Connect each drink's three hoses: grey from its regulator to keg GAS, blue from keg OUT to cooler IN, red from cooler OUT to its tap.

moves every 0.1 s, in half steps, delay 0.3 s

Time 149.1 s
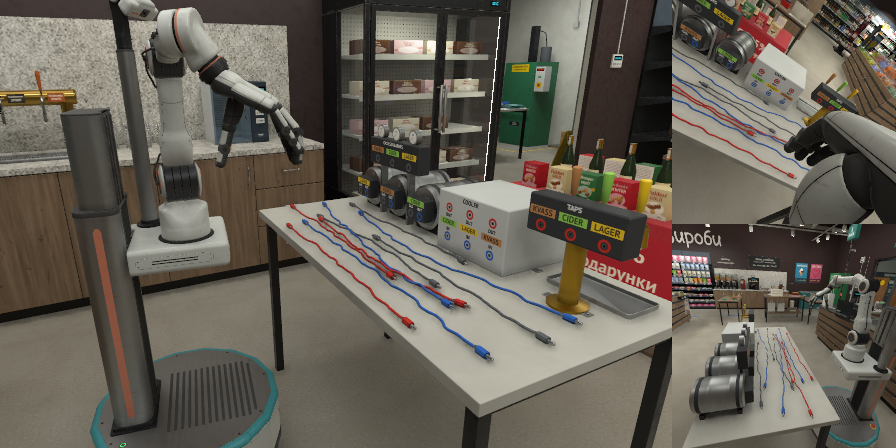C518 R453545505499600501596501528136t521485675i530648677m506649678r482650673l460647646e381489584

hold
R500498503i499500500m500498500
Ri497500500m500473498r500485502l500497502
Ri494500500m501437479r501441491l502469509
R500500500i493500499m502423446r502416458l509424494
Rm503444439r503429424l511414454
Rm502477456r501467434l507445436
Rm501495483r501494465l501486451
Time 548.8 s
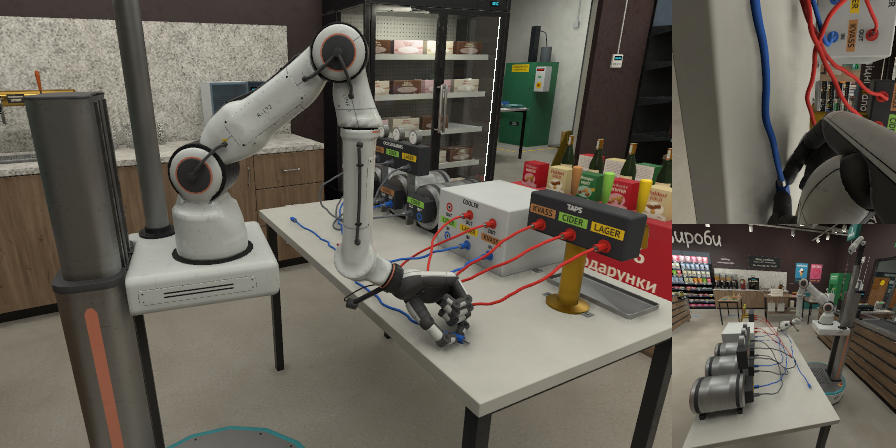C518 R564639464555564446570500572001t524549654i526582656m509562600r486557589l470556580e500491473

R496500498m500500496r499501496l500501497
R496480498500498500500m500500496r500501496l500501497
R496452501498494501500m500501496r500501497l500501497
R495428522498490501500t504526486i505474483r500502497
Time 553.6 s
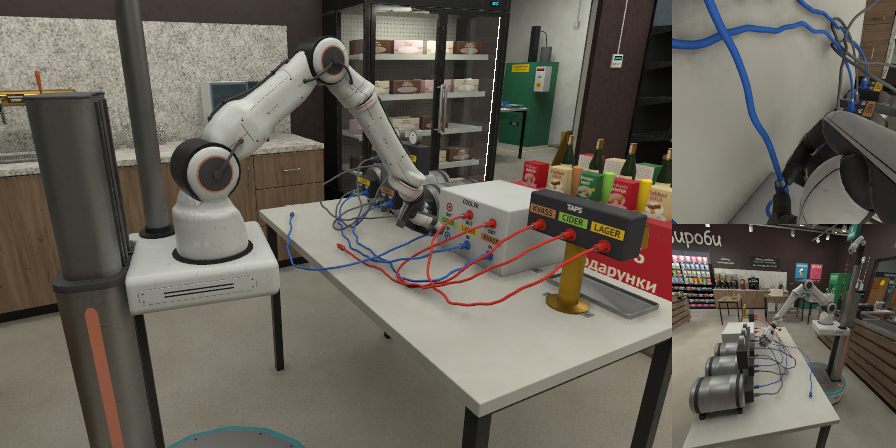C518 R580627595575563519454530584002t525549655i526581657m509564588r486561578l469560571e491496520

Rt503523488
R499498498t503519491i502481488m500500499r500501498l500500499
Rt502515493i503485491m500501498
Rt503513494i503486492m500500499
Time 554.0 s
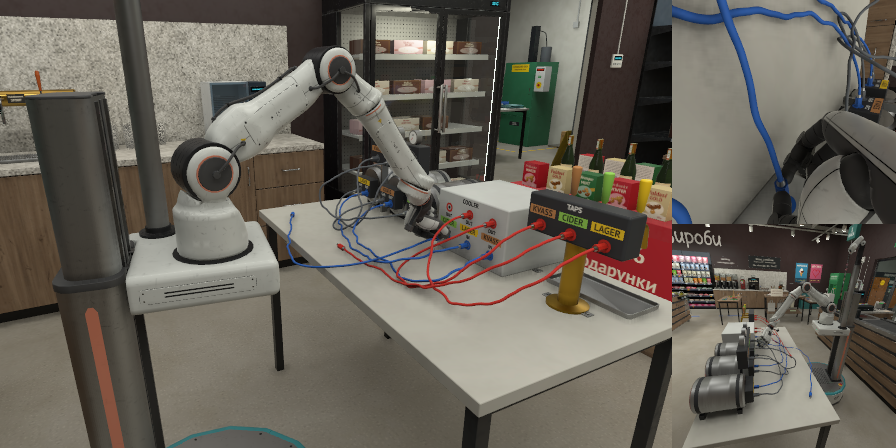C518 R582629596574564519453530583002t525549655i526581657m509564588r485561579l469560572e493498521

Rt502513494m500500501r500500501
R501496502
R505496503
R507498502
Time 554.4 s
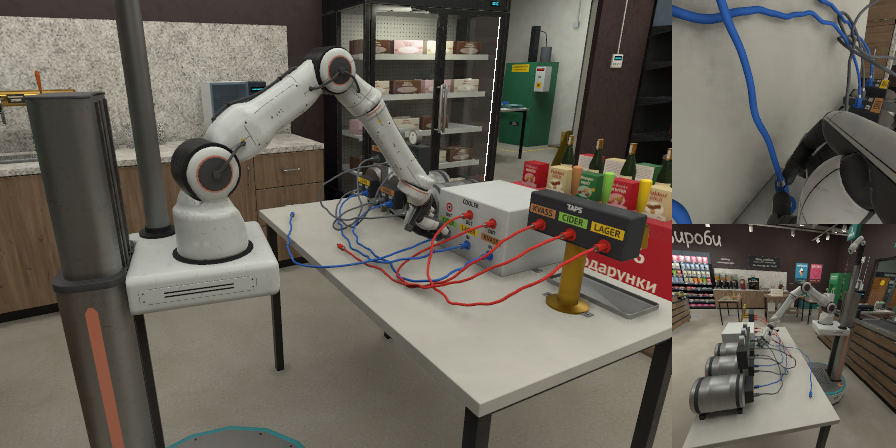C518 R583629596574564519453530583002t525549655i526581657m509565587r485562578l468560571e493498521

R507498502501500502500
R507496502l501500501
R507496502t502514494
Rt502518492i503483490
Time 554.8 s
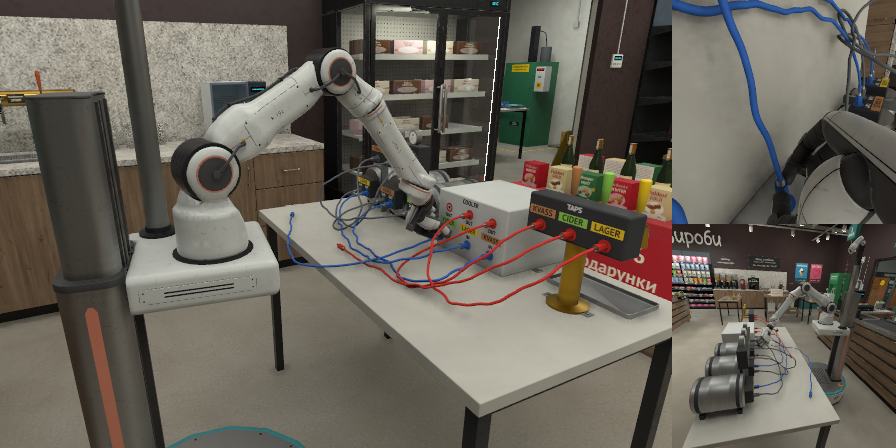C518 R584629597574564519453530583002t525549655i526581657m509565588r486562579l468560571e494499521

Rt502521490i504480488
Rt503524488i505477486
Rt503527486i506475484
Rt503529483i506473481
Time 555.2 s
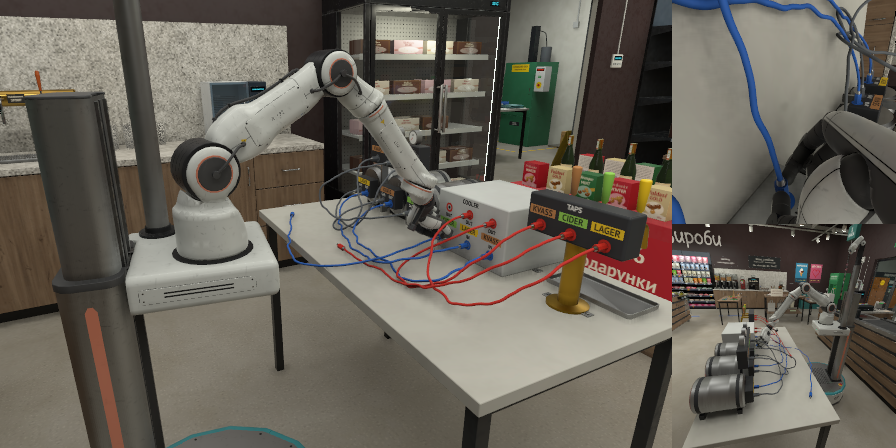C518 R585629597574564519453529583003t526549655i526581657m509565588r486562579l468560572e494500521

hold
hold
R503498500
R506498500
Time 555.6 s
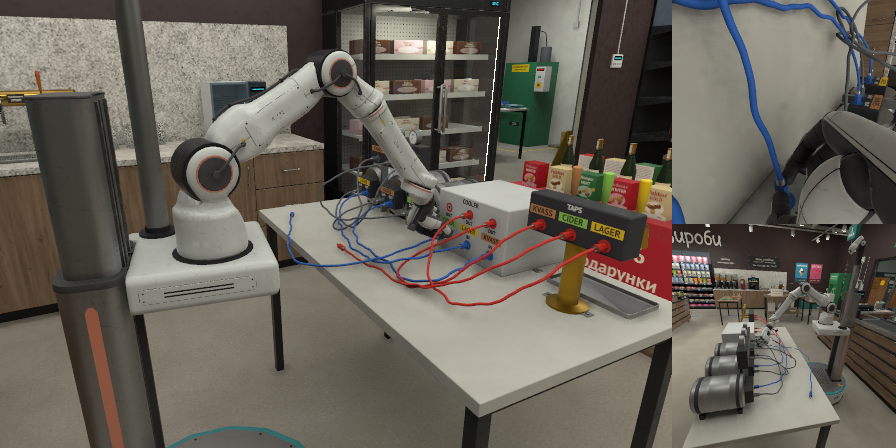C518 R585629597574564519453529583002t526549655i526581657m509565588r486562579l468560572e494500521

R511500504
R516500507
R521498509
R519498507
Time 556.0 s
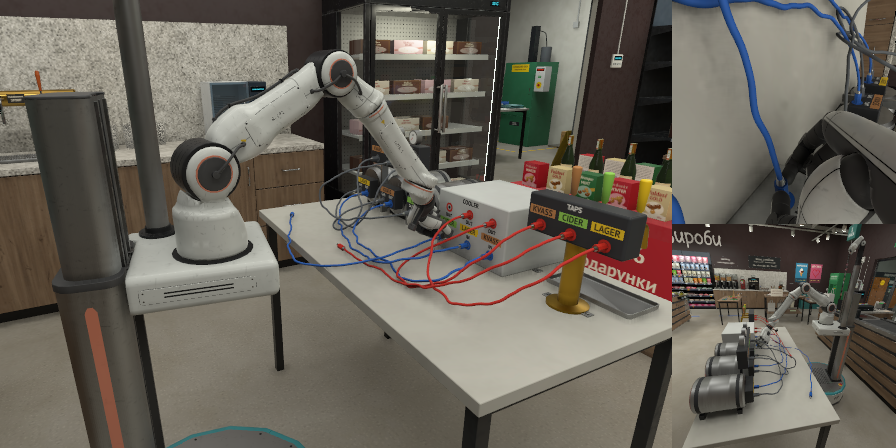C518 R585629597574564519453529583002t526549654i526581656m509565588r486562579l468560572e494501521

hold
R512498505t501523489i504479488
Rt499508497i501492497
R506496500t499500499i500501500
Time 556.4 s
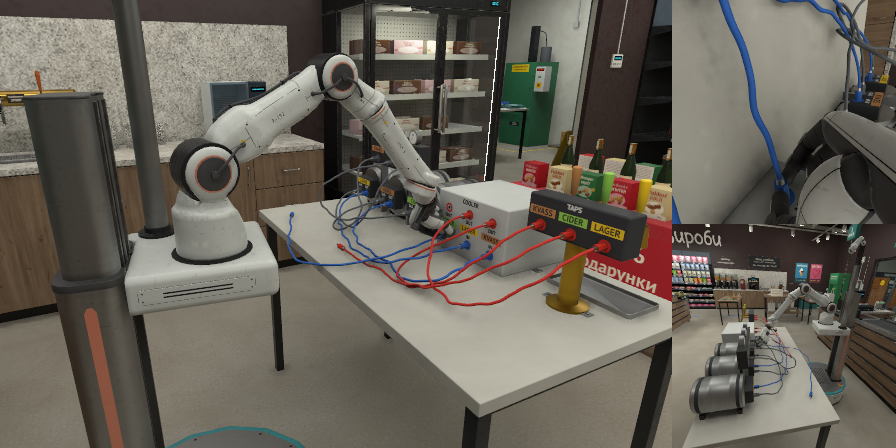C518 R587629599574565519453529583003t528548654i526580656m509565588r486562579l468560572e495502522

Rt499499499
Rt499498499i500502500
Rt499498500i500502500
Rt500496500i500504500
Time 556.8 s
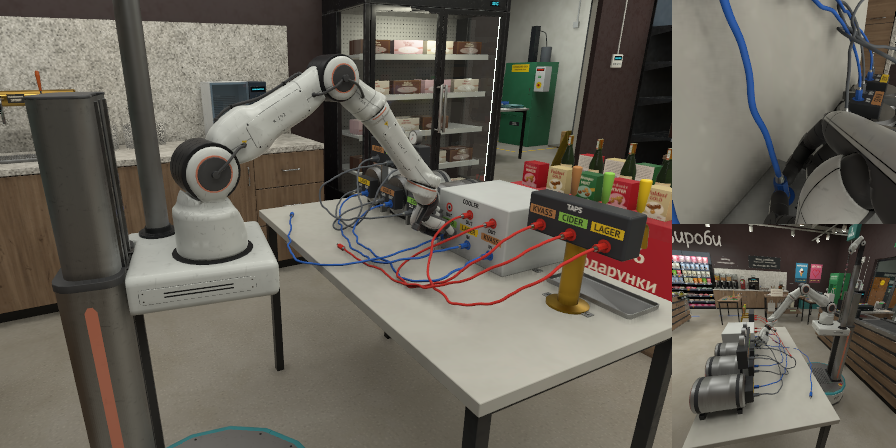C518 R588629599574564520453529583004t528547654i526581656m509565588r486562579l469560572e495502522

Rt500496500l499500500
Rt500499500
Rt500501500r501500500
R499498496t500502500l499500501
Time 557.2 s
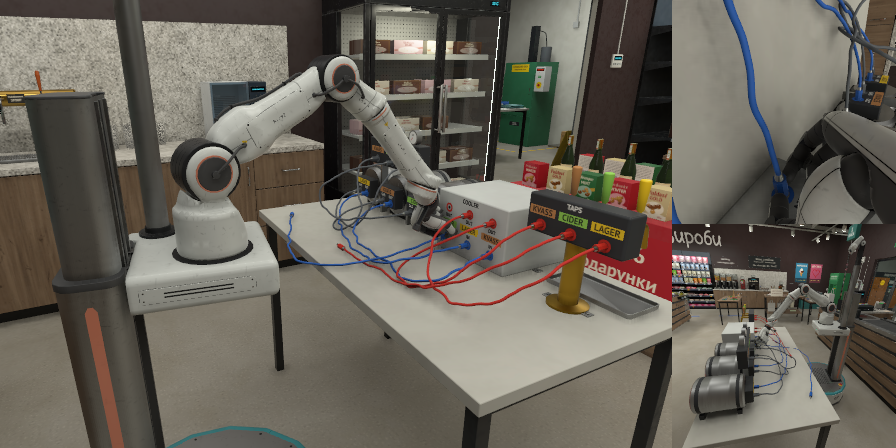C518 R588629599575563521452529583010t527543654i526585656m509565588r486562579l469560571e496503522

R484500487500506500500
R467504481500508497500t497504501i499498501m499497517r500495515l501496514
R458502478502508496500t497505501i499496501l502496513
R460500479502506496500r499497512l503497510
R476500484500504497500t500504500i501495500m500501504r499500503
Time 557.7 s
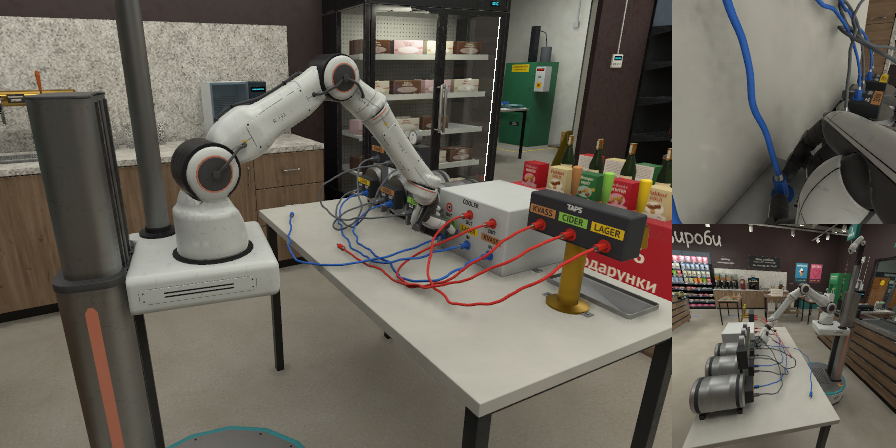C518 R586629598576563519454529584009t527544654i526586656m509564589r487562580l467559572e494500522

Rt500504500i501494500
Ri501494500
Rt500504500i501494500
Rt500504500i500494499
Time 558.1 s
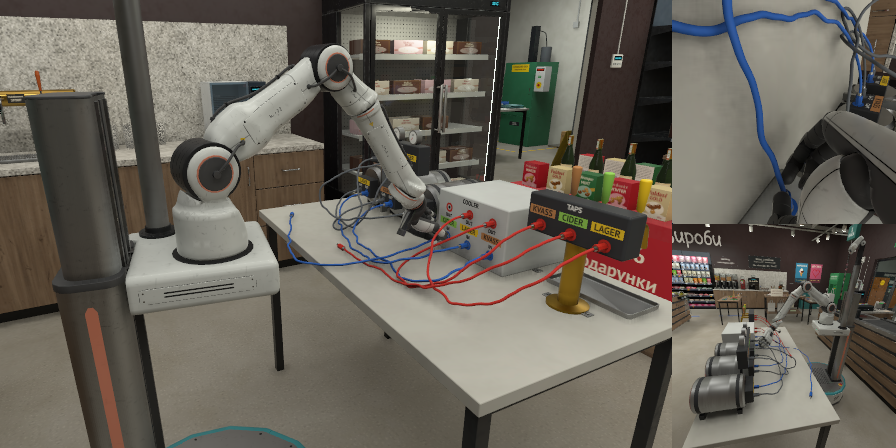C518 R580630594578560517458530586000t524550655i526581657m509561605r486557594l470555585e492497521

Rt500505499i501494498
Rt500505497i501493496r500500499
Rt502516491i503483489m500500496r500501496l500501497
R506496500t503519489i504480487r500500496l501500496
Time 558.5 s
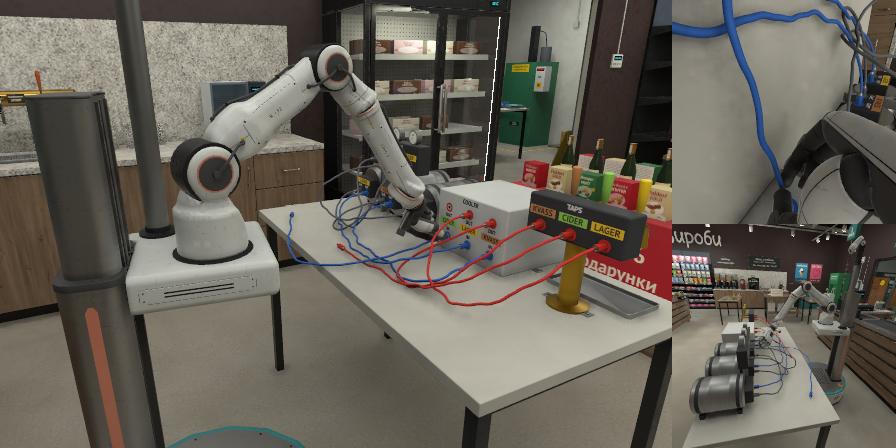C518 R580630594578561517458530586000t524552656i526577658m509562605r486557594l470555585e492497522

R510496502t501515492i501484490m500500495r500500496l501501496
R514496504502500499500m500500495r500500496l501501496
R516494507t501517492i500483490r500500496
R518496508t500520490i495483490m500500496r500501496l500501497
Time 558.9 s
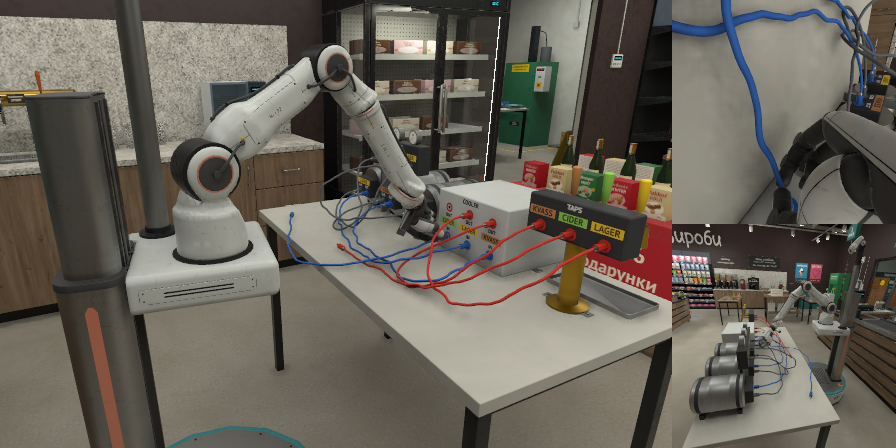C518 R581630594578561516458530586000t526554654i529576657m509562602r486557590l470556581e492497522

R522494510t500523489i496480488m500500496r500501496l500501497
R527490513t502525487i502476485m500500496r500501496l500501497
R531488515t503528485i504474483m500500496r500501496l500501497
R527490513t503525487i504476485m500501496l500501497
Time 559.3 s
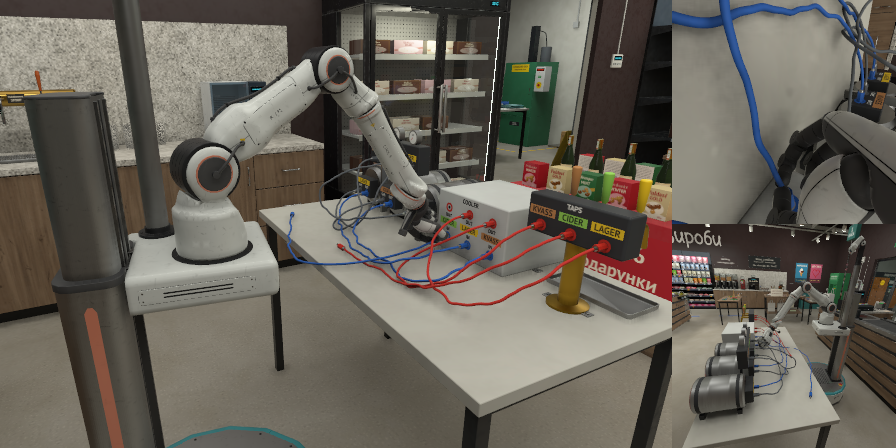C518 R582631595578561516459530586000t526554653i528575656m509562596r486557586l470557577e493499522

R525488513t502522490i503479488r499502498
R523488515t502519492i503481491m500501499l501500500
R522490513t501517494i502484493m500500502r499501501
R516490510t501514495i502487494m500500503r500500502l501499502
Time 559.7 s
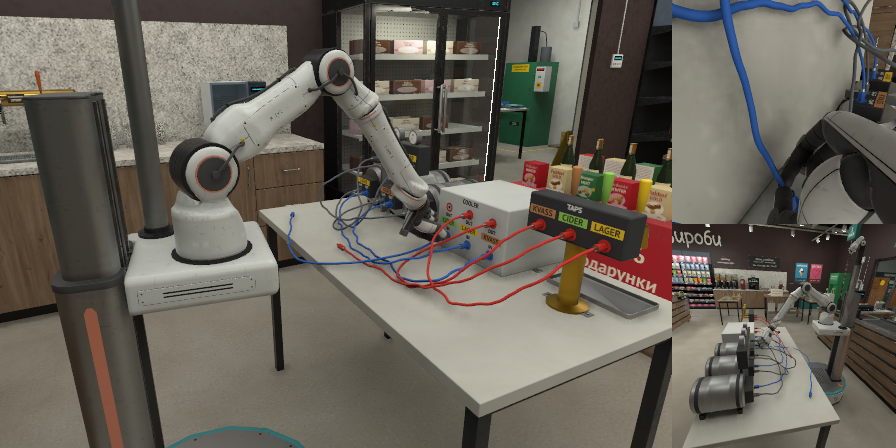C518 R583631596578561516459530586000t526555652i527574654m509563591r486558581l469559573e493500522

R510488505t500511497i501489496m500500503r500500503l500499503
R503490500t500508498i501492498m500500503r500500503
R497490497t500506499i501494499m500499504r500499503l501499503
Rt500503499i501496499m500499505r500499503l501499503
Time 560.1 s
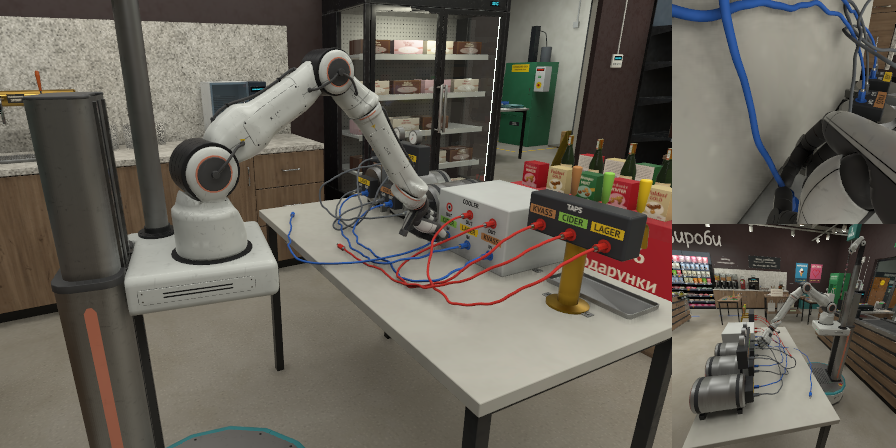C518 R582631596578561516459530586000t525554653i527574655m509563592r486559582l470558575e493499522

R502492499m500500504r500499503l501499503
Rm500500504r500499503
Rt500505499l500500502
Rt500506498
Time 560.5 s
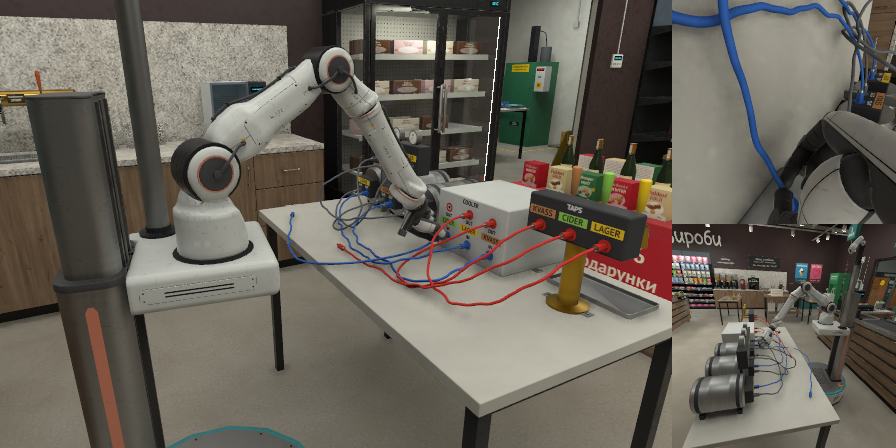C518 R582630595578561516459529586000t525553654i527575656m509562596r486558586l470557578e492498522

Rt501507498i501494497
Ri501493497m500500499l501500500
R500496497t500505498i500496497m500500501
R497498497t500504499i500499499m500500503r500500502l501499502
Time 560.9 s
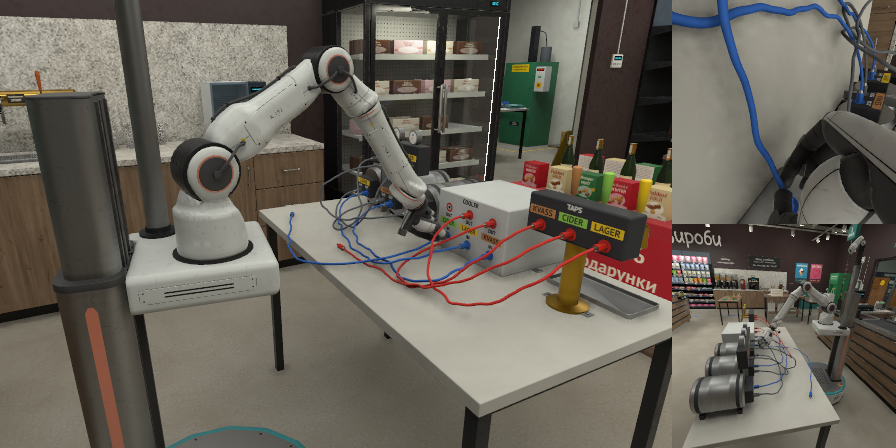C518 R582630595578561516459530586000t524552654i527576657m509562600r486558589l469557581e492498522

R490482498503502503500t500497500i498507500r500500503l500500502
R479458503505508509500t500490500i498514499m500500503r500500503l500500503
R464452504507516515500t501486500i498517499m500500503r500500503l500500502
R453464501510522521500t500491500i499511500
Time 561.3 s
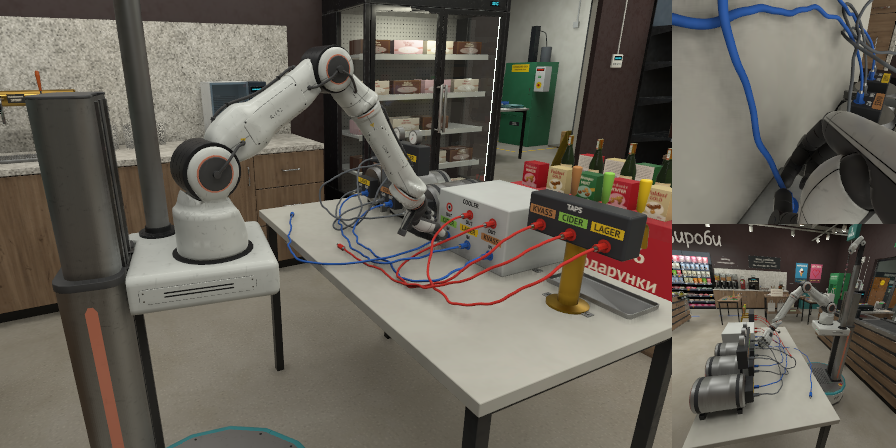C518 R581630595578561516459529586000t524553655i527577657m509562602r486557590l470556582e492497522

R452482496512524524500i499503500l501499501
R453490498514526525500
R455494497514526525500
R455494497514526525500i500499500
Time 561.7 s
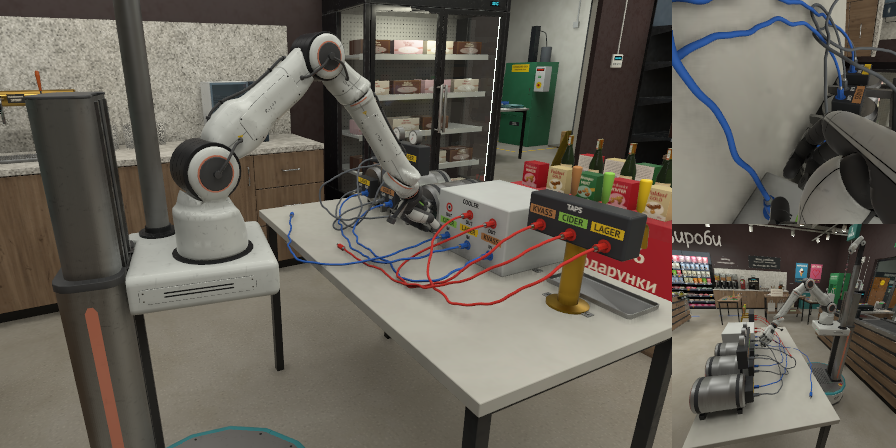C518 R573622596572569511468519593016t524540655i524594657m509562605r486557593l469556584e485489520

R454496495514526525500
R456494495512526524500
R456494495512524524500
R456494495514524525500
